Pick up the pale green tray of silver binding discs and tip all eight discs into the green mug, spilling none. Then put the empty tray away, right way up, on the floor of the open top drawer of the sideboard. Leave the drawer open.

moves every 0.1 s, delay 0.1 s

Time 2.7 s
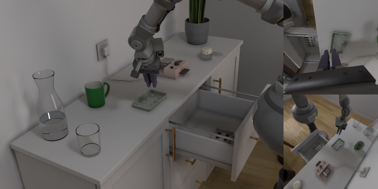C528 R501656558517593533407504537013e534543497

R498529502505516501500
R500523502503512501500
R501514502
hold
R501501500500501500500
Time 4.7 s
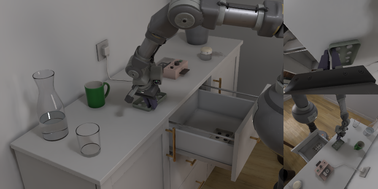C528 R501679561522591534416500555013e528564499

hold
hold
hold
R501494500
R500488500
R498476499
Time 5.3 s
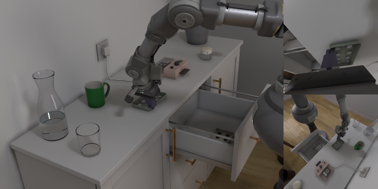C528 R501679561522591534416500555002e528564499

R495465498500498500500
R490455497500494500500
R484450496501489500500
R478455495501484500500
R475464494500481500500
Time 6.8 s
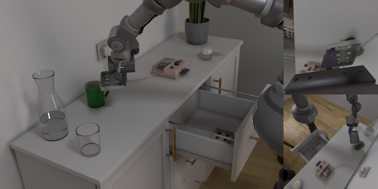C528 R472648554496591541401500488002e534544496

R462504488496481503500
R463506488495484503500
R470506491495490502500
R480505494497495502500
R490502496499498501500
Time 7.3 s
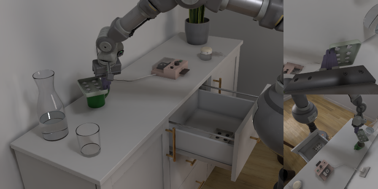C528 R455649550484593533407497462002e532551503

R496501499
hold
hold
hold
R500498499498501501500
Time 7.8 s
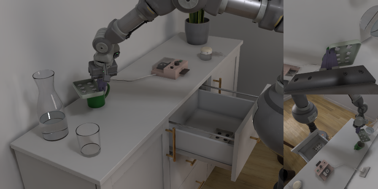C528 R453650549482593531408496461002e531553504

R499497499495501502500
R498496500492502503500
R497495500491503503500
R497495500490504503500
R497494500490503504500
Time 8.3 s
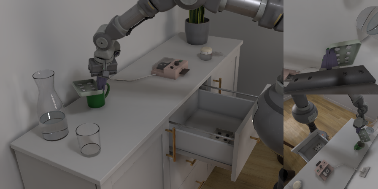C528 R451649549480595522407488465002e533552509

R498495501490503504500
R498495502490503504500
R498495501489503504500
R498495502489503504500
R498494502490504504500
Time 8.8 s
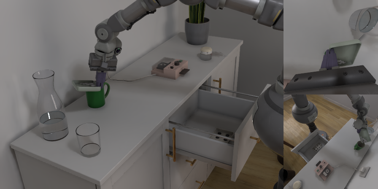C528 R451647549475596509407479471002e535551516

R498495502490504504500
R498495502490503504500
R499495503490503505500
R499495504490503505500
R499495503490504505500
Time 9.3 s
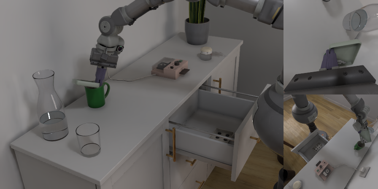C528 R450645550469595495407469481002e538552524

R499494503489504505500
R500494504488504506500
R500494506487504507500
R501494507485505508500
R501493508483506510500
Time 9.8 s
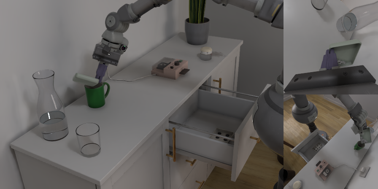C528 R449642552459588479410457495002e544553536

R502493509482507511500
R502493510482506511500
R503495510482506511500
R503495510482506512500
R504496510482507512500
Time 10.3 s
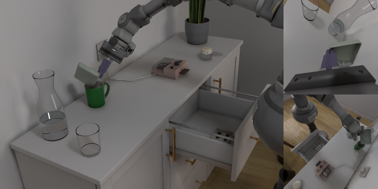C528 R450640556444574462418445515002e551557547

R505497511483507513500
R506499510483507513500e528526531
R506500509483506514500e529531529
R506499509484506514500e529534527
R506500509484506514500e526537523
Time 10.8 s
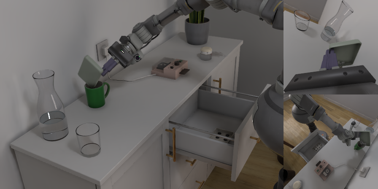C528 R452639561426549453433437539002e563567561

R507501508484507514500e526537520
R508503508484507515500
R507503507485507515500
R507504506485507515500
R507503506485506515500
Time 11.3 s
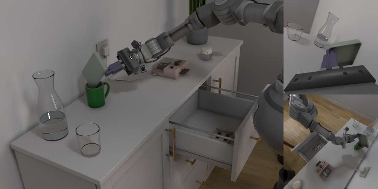C528 R455640564414519453453436561002e574584569

R508503505486506516500
R508503505487506515500
R506502504490505512500
R504501502493504508500
R502500501
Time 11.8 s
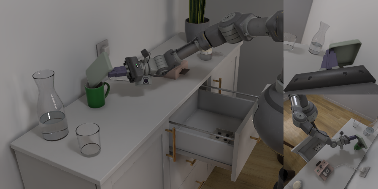C528 R458642567409490460473442577002e582604569

R501500500499501502500
hold
hold
hold
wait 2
R500497499502499498500
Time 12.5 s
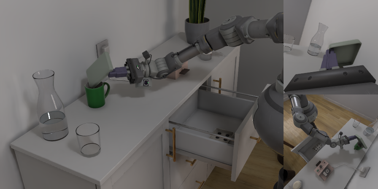C528 R458642567409488461475442578002e582606569

R500494498504499496500
R501489498509498493500
R503486498513498490500
R506484499516498487500
R510485500517498486500
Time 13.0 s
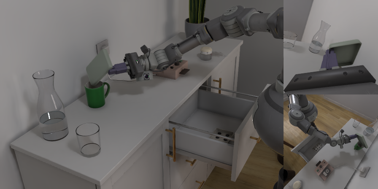C528 R459638566409501459468436570002e583597572

R516487501517497485500
R519488502517497485500
R524489503517497486500
R528491505517497486500
R534494506516497486500
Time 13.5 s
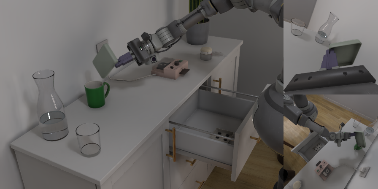C528 R468632567415536461448430549002e588566574

R538497508516497485500
R543499509517497485500
R547501511517497485500
R552503512517497485500
R556505514516497485500
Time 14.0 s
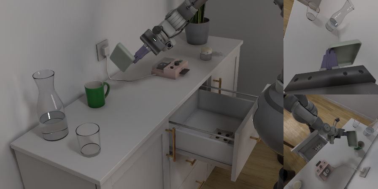C528 R485632571426560470433433530002e592546570

R561507515516497485500
R564509516516496486500
R566511517516497486500
R566513517515497487500
R565514517514497487500
